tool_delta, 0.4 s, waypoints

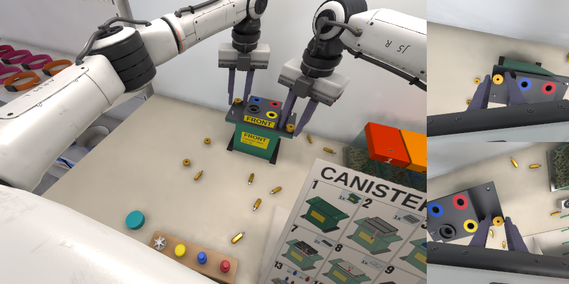R 215 353 367, 0 100 0, 68 0 -73, 34. L 79 353 490, 0 100 0, 100 0 -7, 35. Base. Head 23 49. Camera 509, 0 75 66, 100 0 0

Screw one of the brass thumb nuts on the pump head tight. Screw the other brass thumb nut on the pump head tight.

R500501499499500403500 L500500500500500403500 B500500500
